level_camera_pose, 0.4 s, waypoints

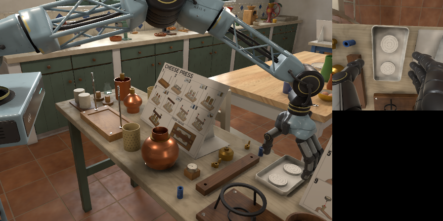R 408 510 726, 2 100 1, 62 0 -78, 126, tips 0 -76 176, 30 73 178, 0 73 179, -30 73 178. Camera 580, 0 42 91, 100 0 0
R602627431502600501562500422126t500500500i500500500m500500500r500500500

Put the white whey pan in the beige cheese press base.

R602629431502600502562500421126t500502500i500499500r500498500
